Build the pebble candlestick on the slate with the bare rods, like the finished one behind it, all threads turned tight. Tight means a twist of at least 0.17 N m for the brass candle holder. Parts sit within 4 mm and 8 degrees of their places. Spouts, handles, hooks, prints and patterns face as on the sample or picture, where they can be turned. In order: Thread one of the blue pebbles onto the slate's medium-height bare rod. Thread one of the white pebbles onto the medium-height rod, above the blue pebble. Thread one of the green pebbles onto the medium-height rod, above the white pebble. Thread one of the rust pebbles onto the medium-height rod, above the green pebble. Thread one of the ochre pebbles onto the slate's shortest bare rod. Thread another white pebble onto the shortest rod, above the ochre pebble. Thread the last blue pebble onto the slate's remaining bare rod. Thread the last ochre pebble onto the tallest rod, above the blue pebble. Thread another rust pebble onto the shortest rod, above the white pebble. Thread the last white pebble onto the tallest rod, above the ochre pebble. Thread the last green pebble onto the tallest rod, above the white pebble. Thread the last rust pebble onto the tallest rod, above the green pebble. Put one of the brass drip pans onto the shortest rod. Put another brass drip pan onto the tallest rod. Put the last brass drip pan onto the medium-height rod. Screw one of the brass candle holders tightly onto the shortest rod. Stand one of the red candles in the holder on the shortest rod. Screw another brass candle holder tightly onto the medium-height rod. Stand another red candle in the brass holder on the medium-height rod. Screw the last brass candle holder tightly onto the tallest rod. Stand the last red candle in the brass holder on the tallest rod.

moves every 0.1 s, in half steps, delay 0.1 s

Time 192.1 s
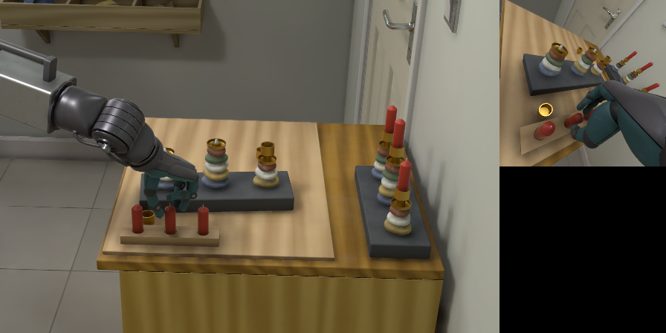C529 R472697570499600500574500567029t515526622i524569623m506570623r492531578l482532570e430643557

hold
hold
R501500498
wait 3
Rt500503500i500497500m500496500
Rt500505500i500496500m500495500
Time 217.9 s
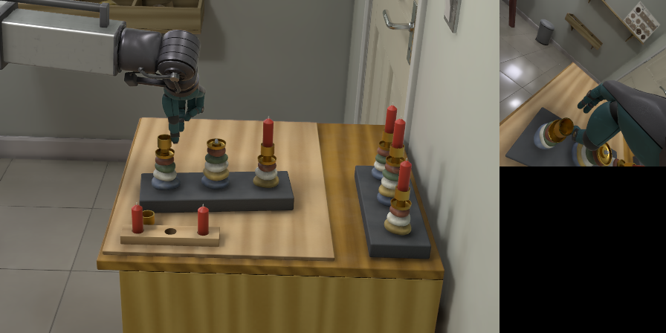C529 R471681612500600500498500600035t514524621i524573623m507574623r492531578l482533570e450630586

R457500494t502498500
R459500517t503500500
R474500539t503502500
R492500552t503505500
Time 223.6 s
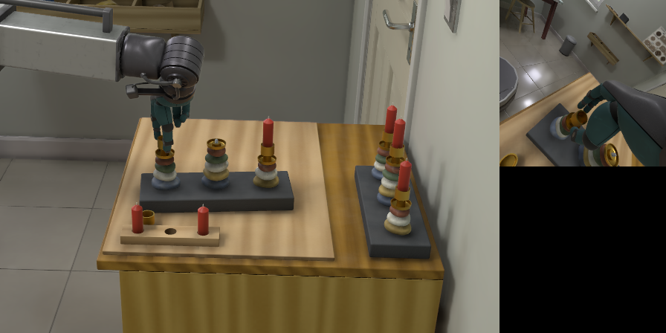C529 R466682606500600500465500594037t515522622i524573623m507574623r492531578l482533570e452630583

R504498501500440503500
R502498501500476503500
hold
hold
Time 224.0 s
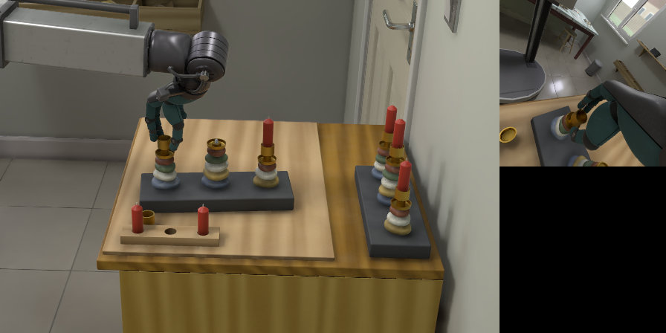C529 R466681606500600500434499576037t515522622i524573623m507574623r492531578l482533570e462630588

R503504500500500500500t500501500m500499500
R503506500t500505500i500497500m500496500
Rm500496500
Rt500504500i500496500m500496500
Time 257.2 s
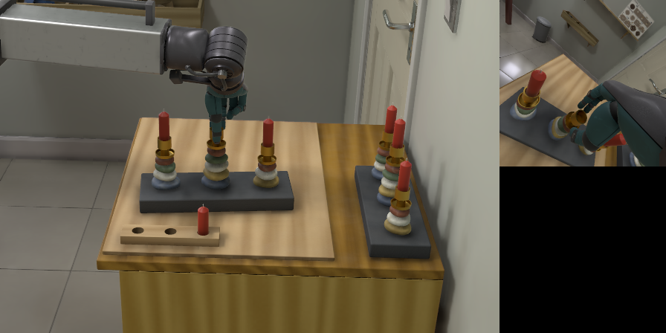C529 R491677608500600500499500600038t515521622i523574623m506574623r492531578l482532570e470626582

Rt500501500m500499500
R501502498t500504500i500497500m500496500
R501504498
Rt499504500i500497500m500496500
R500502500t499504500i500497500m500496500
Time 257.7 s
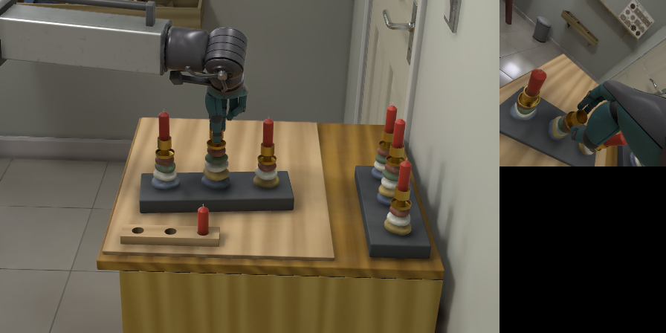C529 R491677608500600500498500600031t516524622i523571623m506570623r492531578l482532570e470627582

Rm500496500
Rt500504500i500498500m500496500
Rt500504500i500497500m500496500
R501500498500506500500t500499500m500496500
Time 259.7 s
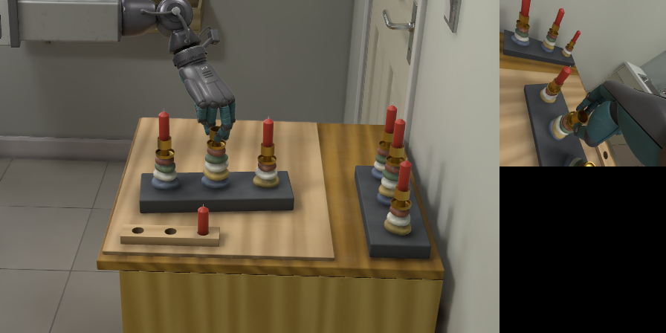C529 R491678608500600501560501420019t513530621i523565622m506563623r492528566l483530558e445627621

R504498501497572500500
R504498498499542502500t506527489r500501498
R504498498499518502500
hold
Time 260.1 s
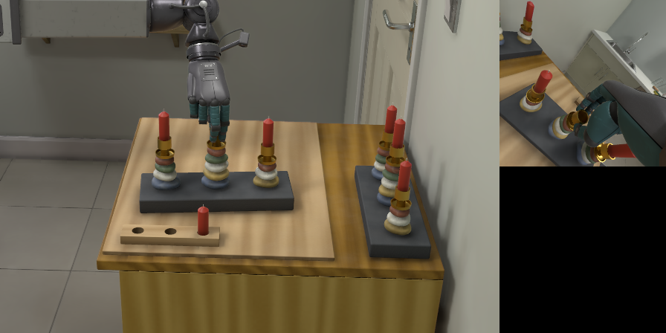C529 R491678609500600500520500402019t512530621i523565622m506564623r492528565l483531557e457627629

hold
R503498500500522500500t508527488m500485493r499500498l501500500
R503498500500546500500
R504498498500556500500
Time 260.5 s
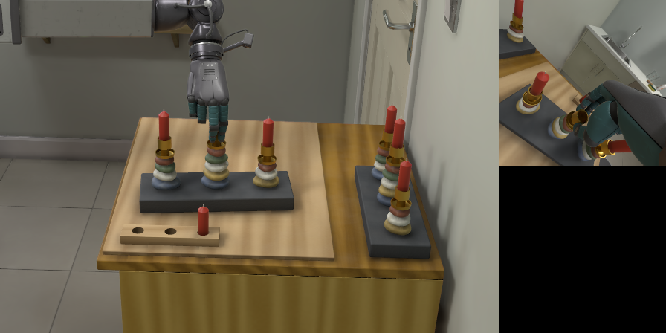C529 R491678609500600500509500400019t513530621i523565622m506564623r492529564l483531557e459627630

R504498498500554500500
R504498498500544500500
R504498498500532500500
hold
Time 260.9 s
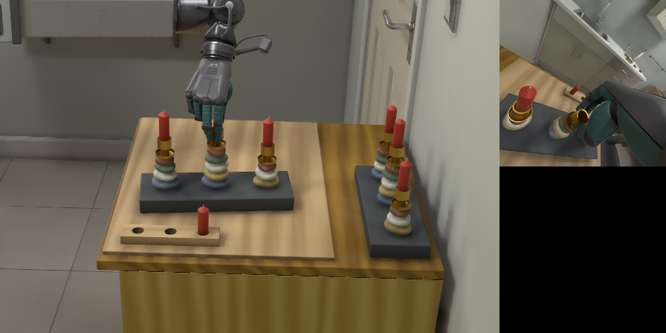C529 R491678609500600500475500403019t513530621i523565622m507564623r492529564l483531556e469627631

R503498497502506501500
hold
hold
R504498498500522500500
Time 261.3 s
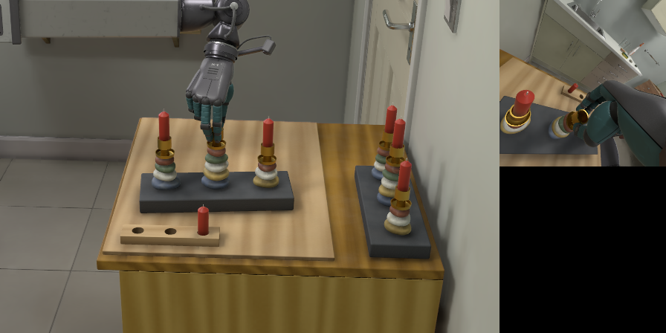C529 R491678609500600500471500404019t513530621i523565622m507564623r492529564l483531556e471627631

R504498498500540500500t508526489m499483493
R504498498500540500500
R503498497500530500500
hold
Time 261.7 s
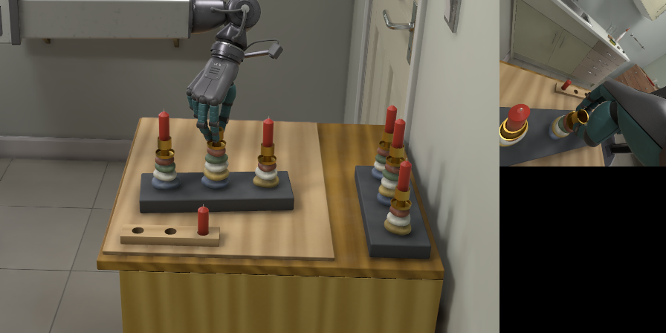C529 R491678609500600500452500412019t514531621i523565622m507564623r492529564l483531556e476627629

R504498498500506500500
hold
hold
R503498497500496500500t506520492i499491497m499487494r500500499
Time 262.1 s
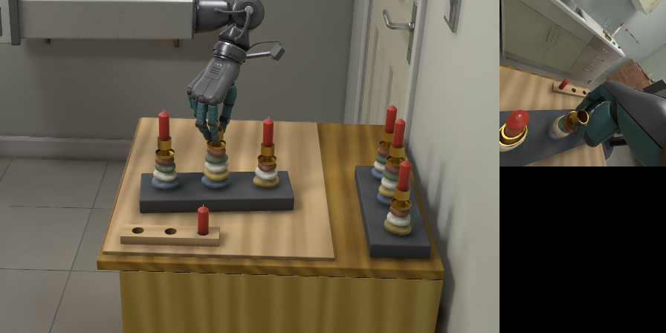C529 R491678609500600500446500416019t514530621i523565622m507564623r492529564l483531556e478627629

R503498497500490500500t502507498i500497499m500495498l500500501
R504498498500484500500t500499500i500501500m500501500r499500500l499500500
R503498500500476500500r499500500l501500500
R501498498500452500500i499501500m500501500r500500499l501500500
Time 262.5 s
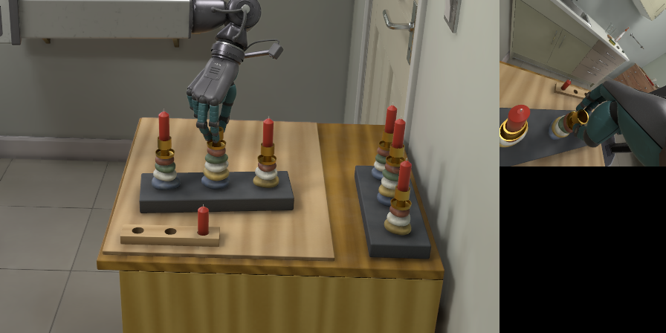C529 R491678609500600500452500412021t513529622i524566622m507565623r492528564l482531556e477627629

R501500498502426501500t501500500r501500500
R501500498500412500500t500498500i500502500m500502500
R501500498500408500500t500493499i500507500m500508499r500500503l500500502
R498498499500406500500t501493500i500508501m500509499r500499505l500500509
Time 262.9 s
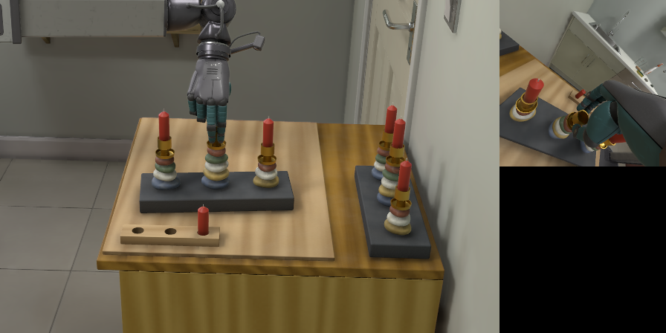C529 R492678609500600500504500400026t514527622i523568622m506568624r492528565l483531556e465627631

R498498499501406498500i500505500m500505499r499501508l500500506
R498500499501406498500m500501500l500501509
R500500497501408498500i500499500m500499500r499501504l500501505
R500500497501408498500m500499500r500501503l500501504
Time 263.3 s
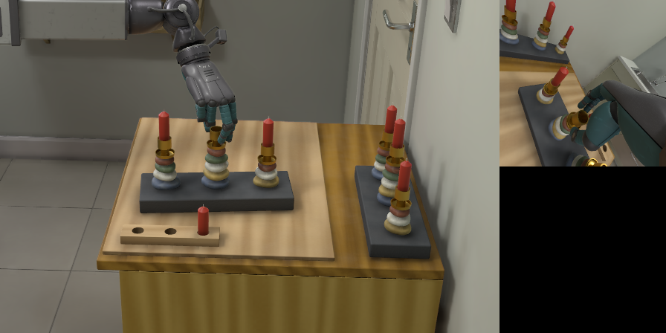C529 R491677609499600500565500424039t515521622i523574623m506575623r492529573l482531565e448627624

R500500497501408498500t500501500m500499500r500501503
R501500498501408498500r500501502l500501502
R501500498503408500500r500501502l500501502
R501500496503408500500l500501502
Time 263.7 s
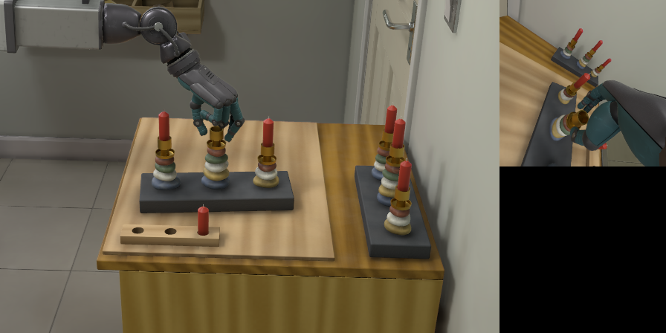C529 R491677609499600499598501480037t515522622i523573623m506574623r491530577l482532568e439627611

R501498496504414498500
R503498497504444498500
R501498498503478500500l500500501
hold
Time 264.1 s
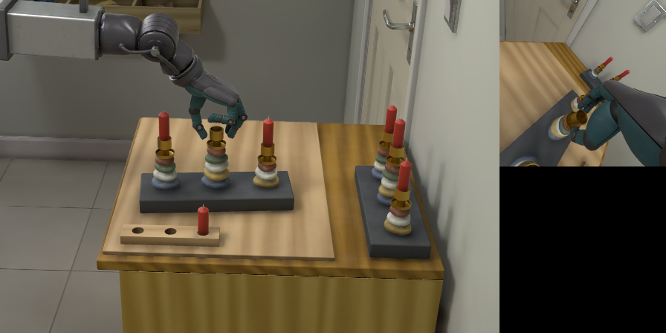C529 R491677608500600500596500529037t515522622i523573623m506574623r492531578l482533569e440627597

hold
Rt500501500i500498500m500499500l500500501
R501502498t500504500i501494500m500495500
Rt500504500
Rt500504500i500494500m500495500
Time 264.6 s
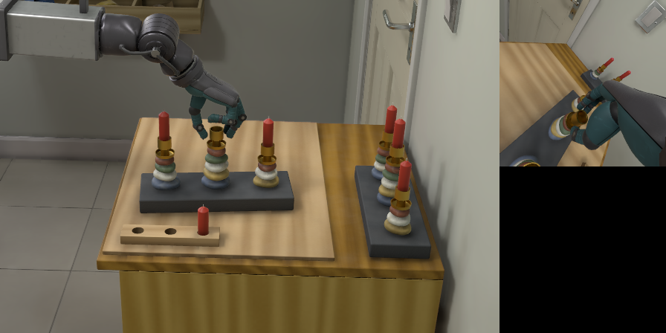C529 R491677608500600500596500529031t515524622i524570623m506571623r492531578l482532570e440627597

Rt500504500i500494500m500495500
Rt500504500i500494499m500495500
Rt500504500i500499500m500495500
Rt500499500m500498500
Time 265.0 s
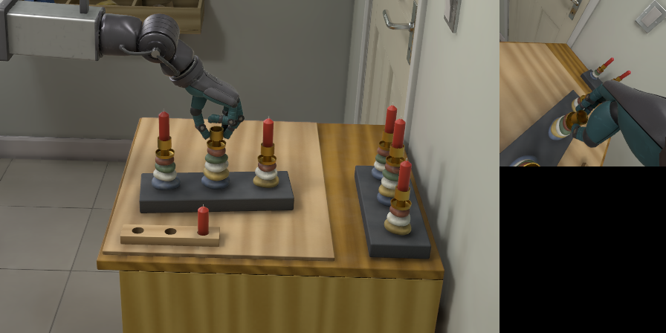C529 R491677608500600500596500529022t515527622i524565623m506565623r492531578l482532570e440627597

Rt501510497i499493499m500496498r500500498l501500499
Rt502518493i498488497m499492496r500499496l501499496
Rt502517495i498490498l502499496
Rt502519493i498489497m499491496r500499496l502499496
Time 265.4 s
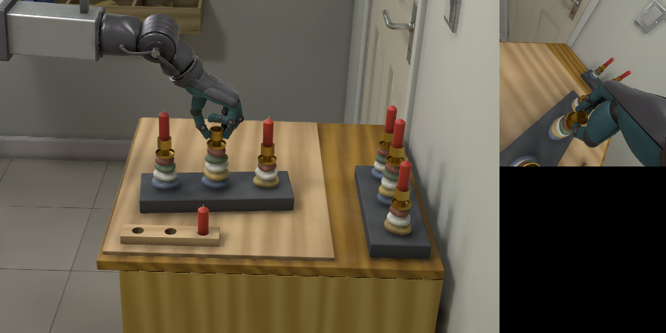C529 R491677608500600500596500529020t515529621i524564623m506564622r492531577l482532569e440627597

Rr500499496l501499496
Rm500492497r500499496l501499496
Rr500499496l501499496
R501500498500504500500r500499496l501500496
R501500498500532500500r500499496
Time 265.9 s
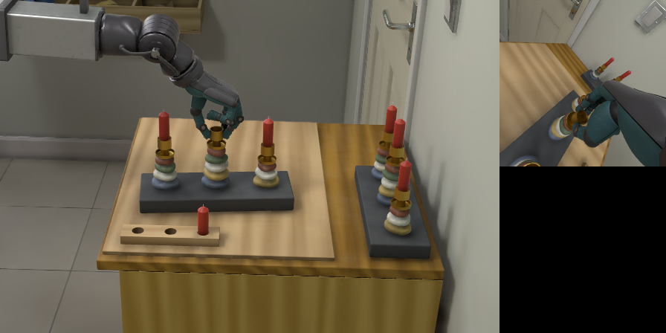C529 R491677608500600500596500529019t515529621i524563623m506564622r492529571l484530562e440627597

R501500498500564500500r500499496l500500498
R502500501499582502500t503518494r500499496l500500498
R503500500497582500500
R501500498498560499500t506519493i498489497m500489496r500500497l500501499
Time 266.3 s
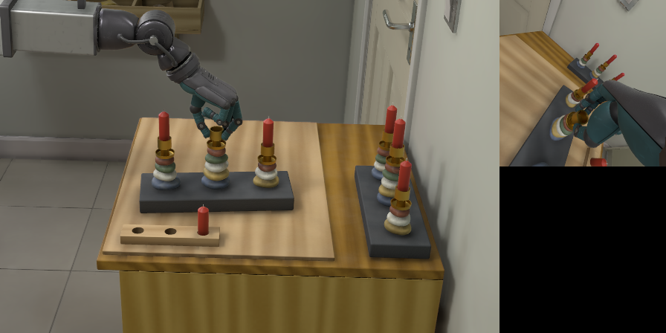C529 R491677609499600501600501492019t513530621i524563623m506565623r492528567l484530558e438627605

R501500498498536499500t507522492i497488497m500488496
R501500498500518500500t508525490i497486497m499487495r500501498
Rt509526489i497486496m499486494
Rr500501498
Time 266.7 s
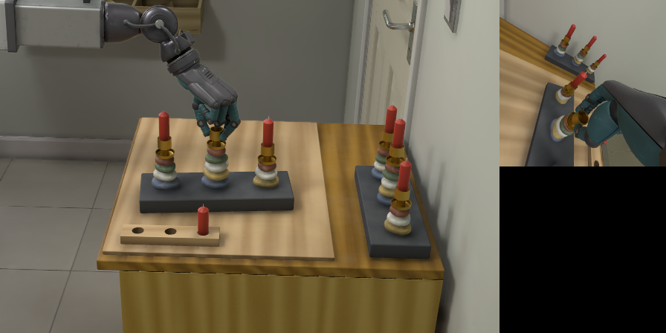C529 R491677609500600500593500462019t511529621i524563623m506565623r492528565l483531556e439627612

Rt510527489
R501500498500506500500
R501500498500526500500
R501500498499546502500
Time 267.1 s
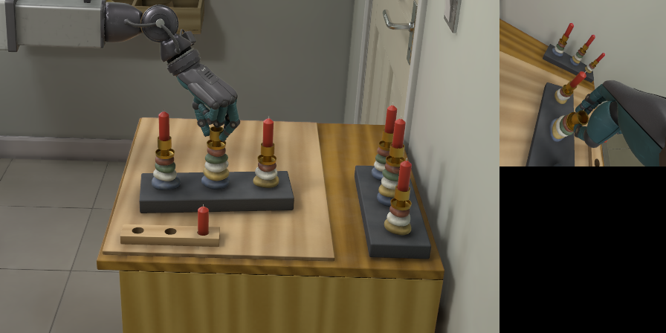C529 R491677609500600500592500461019t512529621i524562623m506564623r492529564l483531556e439627613

R501500498499546502500
R501500498500532500500t511527489i497486496m499486494
R500500497500516500500
hold
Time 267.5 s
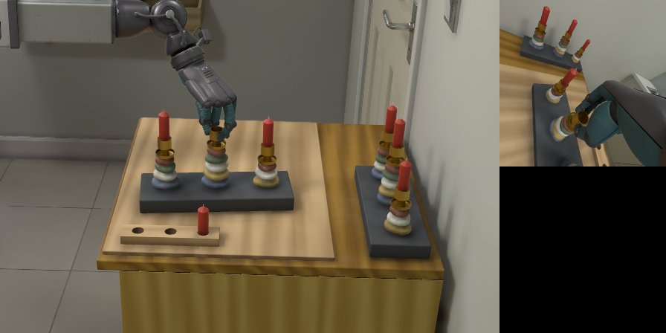C529 R491677609500600500577500436019t511530621i524562623m506564623r492529564l483531556e442627619

hold
R501500498500526500500t512527488
R501500498500550500500
R501500498500548500500
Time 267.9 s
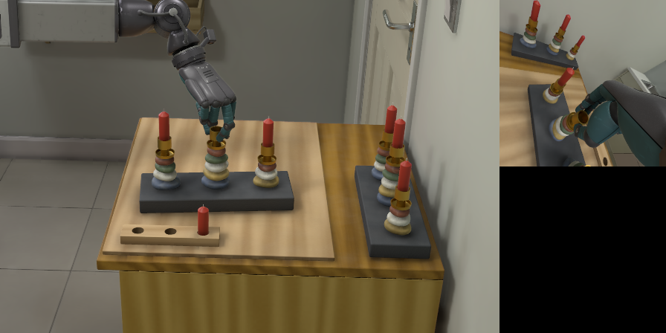C529 R491677609500600500568500427018t512530621i524562623m506564623r492529564l483531556e444627621

R500500497499532502500
R500500497499516502500t513527488m499485493
hold
hold
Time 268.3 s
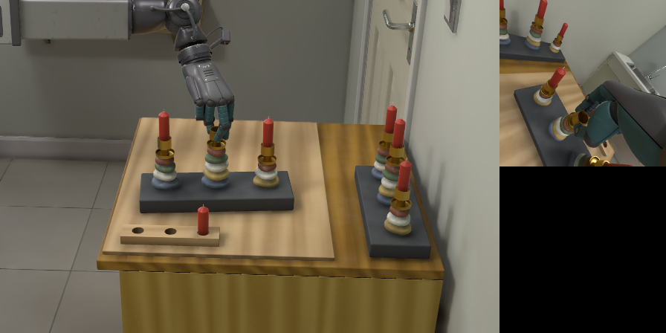C529 R491677609500600500553500415018t512530621i524562623m506564623r492529564l483531556e449627625

R500500497502522501500
R500500497500540500500
R501500498500534500500
hold
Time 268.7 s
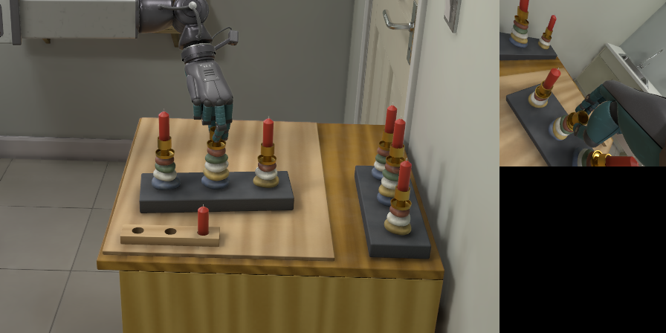C529 R491677609500600500541500409018t513530621i524562623m506564622r492529564l483531556e452627627

hold
hold
R498500499500496500500t507514495i499493498m500493497
R498500499500490500500t499500500i500499500m500501500r500500501
R500500497500484500500t500499500i500501500r500500501
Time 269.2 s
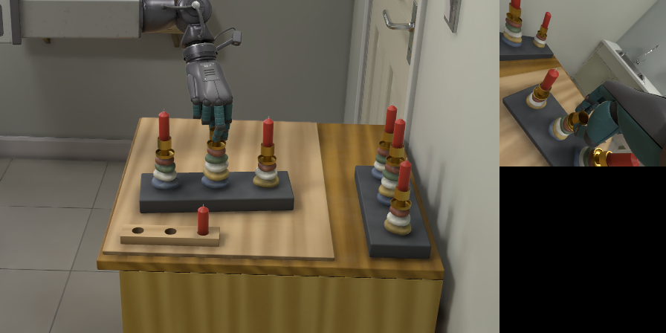C529 R491677609500600500537500407018t513530621i524562623m506565623r492529564l483531556e453627628

R500500497502478501500r500500499
R500500497502450501500t501500500i499501500m500500499r500500499
R501500498502422501500t500499500m500501500
R500500500500406500500t500496499i500505499m500505500r500500501
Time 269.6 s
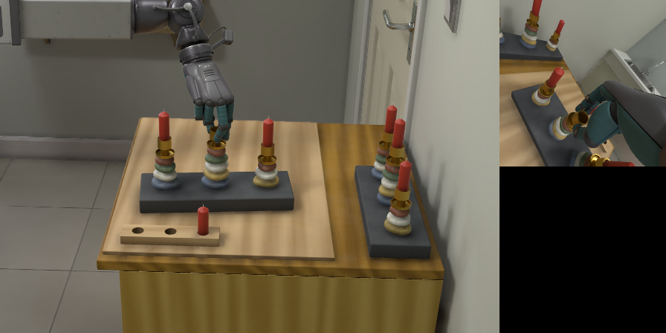C529 R491677609500600500549500413022t513528622i525564623m506566623r493529565l483531556e448627624

R500500500501402498500t500493499i500513499m500508500r499500503l500500502
R500500497501402498500t501494500i500509499m500506500r499501509l499500508
R501498496503402497500t501497501i500504500l499501511
R501498498503402497500t501500501r500501506l499501506
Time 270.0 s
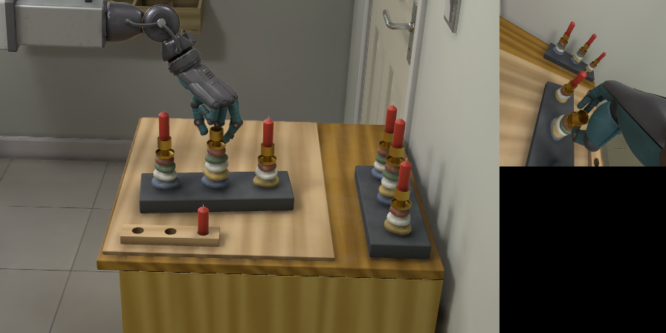C529 R491678609499600499595501469037t514521621i524575622m506573622r492529569l483531559e439627611

R501498498503408497500r500502504l500501502
R503498497501442498500t501501500i500499500r500501503l500501502
Rr499501503l500500505
hold
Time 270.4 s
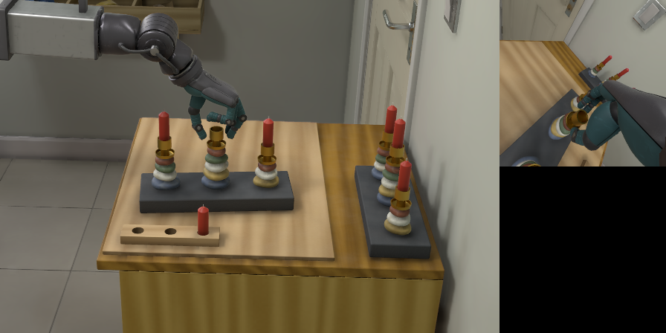C529 R491677608500600499596500527037t514521622i524574623m506574622r492531576l482532566e440627597

Rl500500502
R503498500501498498500l500501501
R503480500500496500500
R500464494500492500500
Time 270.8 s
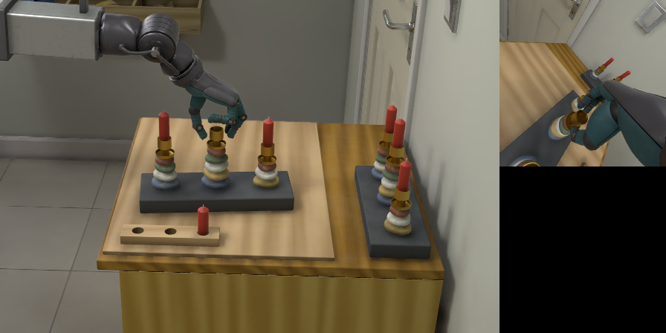C529 R491677608500600500596500529037t515522622i524574623m506574622r491531578l482532570e440627597

R497464470502486501500
R493480441502480501500
R492510416500474500500
R490540406500470500500
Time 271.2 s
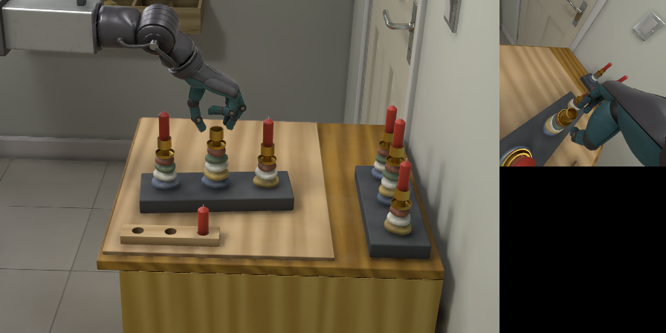C529 R490671603500600500592500538037t515522622i524574623m506574622r491531578l482533570e441621590

R490556406502470501500
R490558406502470501500
R490556411500472500500
R491554423500478500500
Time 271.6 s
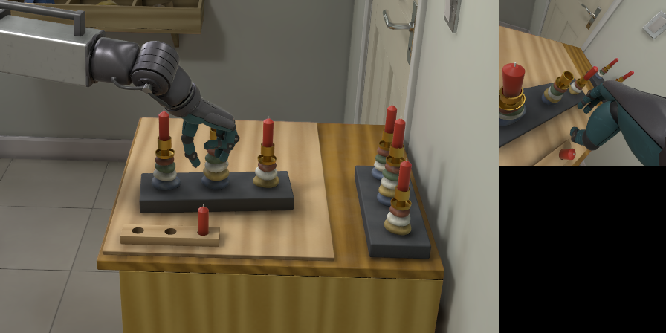C529 R488679585500600501584500555037t515522622i524574623m506574622r491531578l482533570e443630569

R495544445499486502500
R498536466499492502500
R499518486
hold
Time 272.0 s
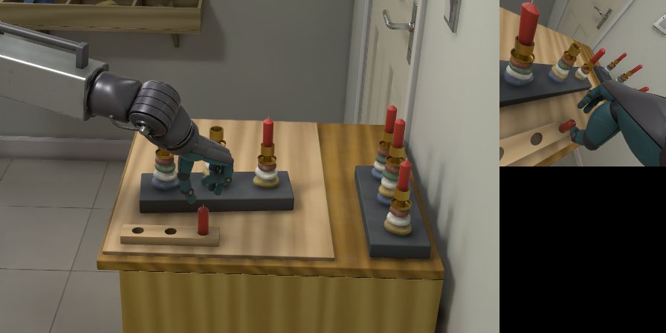C529 R487690571500600500575500567037t515522622i524574623m506574622r491531578l482533570e445638557

R500500500
hold
R502504501t500501500m500499500
R502514501t500504500i500497500m500496500
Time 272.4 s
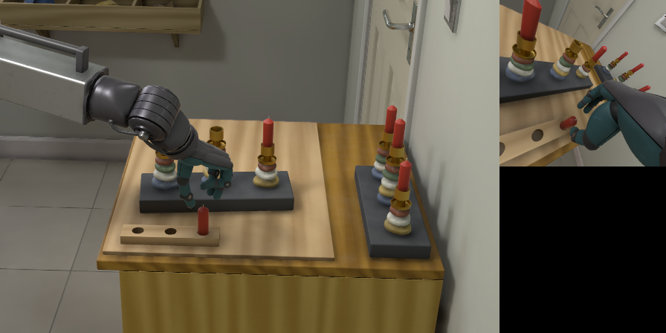C529 R487691570500600500574500567037t515522622i524574623m506574622r491531578l482533570e445638556

R503528500
R501534498i500497500
R500532500t500506499i499499500m500498500r500500499l501500500
R500526500t500501500i500501500m500500501l501500501
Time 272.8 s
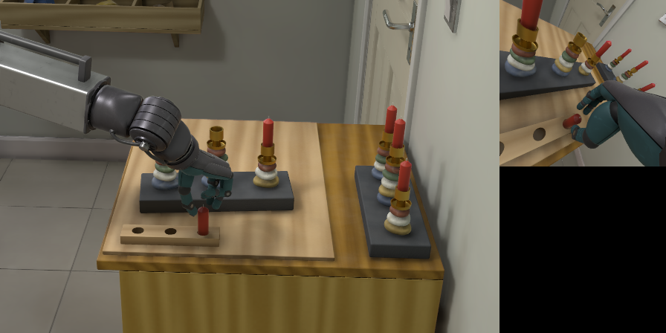C529 R487697570500600500574500567029t515525622i524570623m506570622r491531578l482533570e445642556

R502518501t500502500i499500500m500499500
Rt500497500i500499500m500501500l500500501
Rt500498500
hold
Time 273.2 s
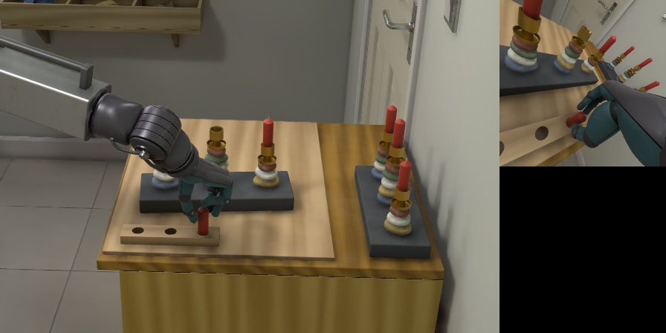C529 R487700570500600500574500567028t515527622i523570623m506570623r491531579l482532570e445646556

hold
Rt500501500m500499500
Rt500504500i500497500m500495500
hold
Rt500504500i500497500m500495500
Rt500503500i500497500m500495500
Rt500503500i500497500m500495500
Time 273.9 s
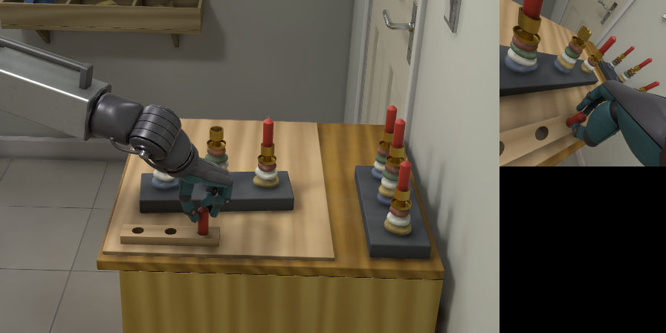C529 R487700570500600500574500567022t515529622i523567623m506566623r491531578l482532570e445646556

Rt500503500i500497500m500495500
R501502498t500501500i500497500m500497500
Rt500499500i500497500m500501500
Ri500496499
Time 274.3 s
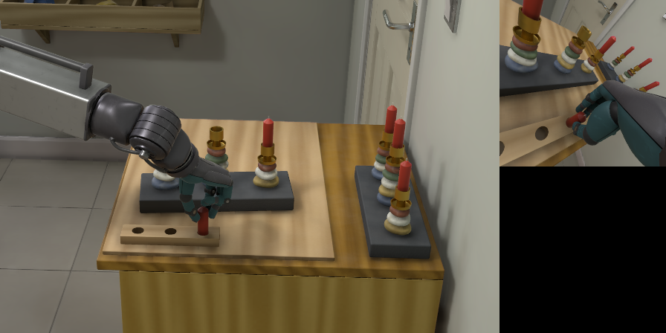C529 R487700570500600500574500567016t515531622i524563623m506561623r491531578l482532570e445646556

Ri500496499
Rt500504499i499500500m500497499
Rt501510497i500499500m500494498r501499496l501500498
Rl502499496
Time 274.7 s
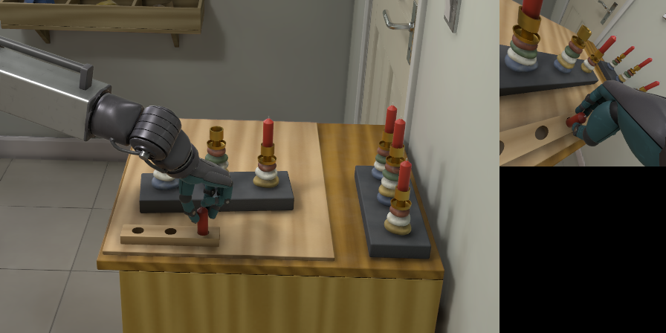C529 R487700570500600500574500567016t515530622i524561622m506561623r491532578l482532570e445646556

Rt501509497i499495499m500495498r500499496
Rt501510497i499494499m500494498r500499496l502499496
Rt501511497r500499496l501499496
Rr500499496l501499496
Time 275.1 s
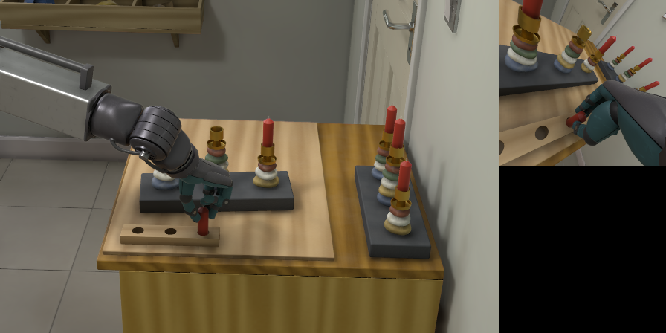C529 R487700570500600500574500567013t515532621i523561623m506560623r492530574l483531565e445646556

Rm499494497r500499496l501499496
R502498501r500499496l501500497
R502488501t501511496r500499496l500500498
R502474501r500499496l500501498
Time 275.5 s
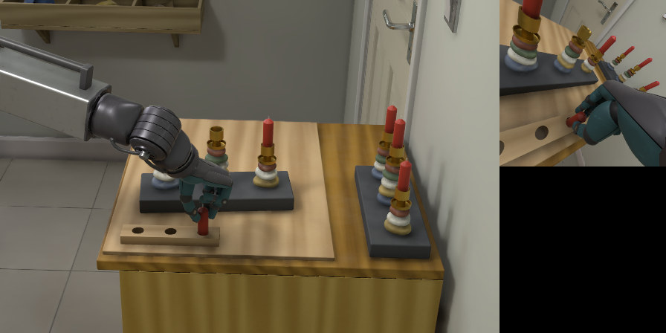C529 R487700570500600500574500567012t515532622i524560622m506560623r492529570l484530560e445646556

R502456507
R502442515r500500496l500501498
R505432534
R508426552
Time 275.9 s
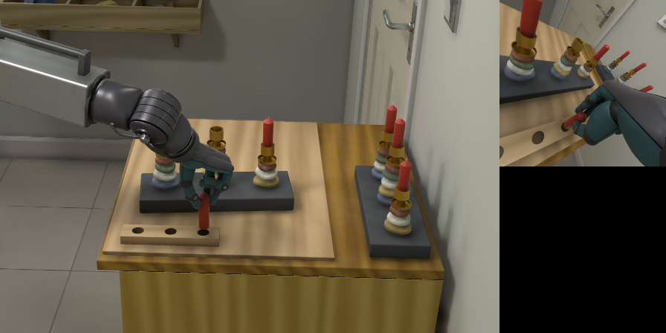C529 R487693571500600500574500567012t515533621i524560622m506560622r492528567l483531558e445639558

R510424565
R510426567r500501498
R510428570
R510428570t501512496i499495499
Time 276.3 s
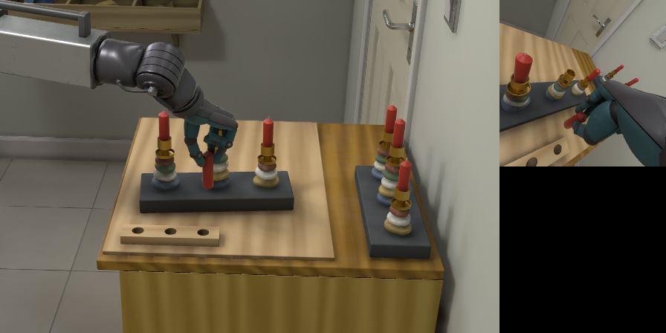C529 R488676584500600500574500567012t515533621i524560622m506560622r492529565l483531556e446625568

R512430571
R511434573
R510446570t501513496i499494499m500494498
R508462563
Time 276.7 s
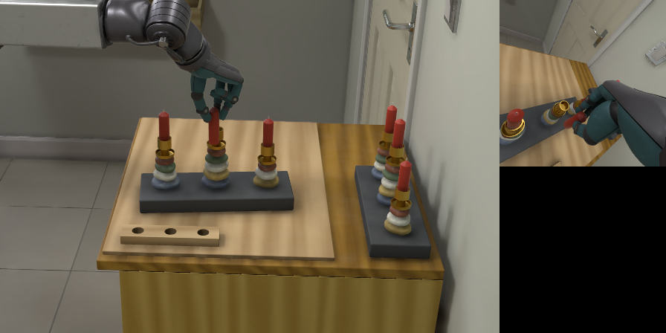C529 R490661599500600500575500567012t515533621i524560622m506560622r492529564l483531556e447613581

R507492541
R504516517
R502520501t501513495m500493497
Rt501514495m500492497
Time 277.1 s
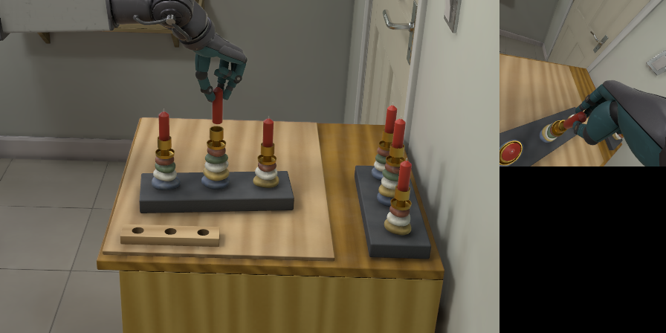C529 R491658608500600500575500567012t515533622i524560622m506560623r492529564l483531556e448610588

hold
Ri499493498
hold
R500504500502498501500t501511496i499495499m500494497
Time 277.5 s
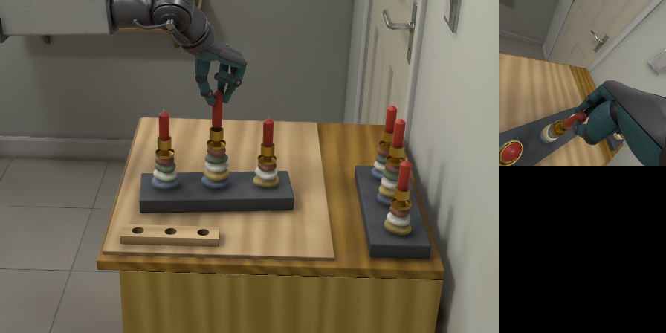C529 R491659608500600500574500567012t515533622i524560622m506560623r492529564l483531556e448611588

R500508500
R501510498
R501510498
R501512498
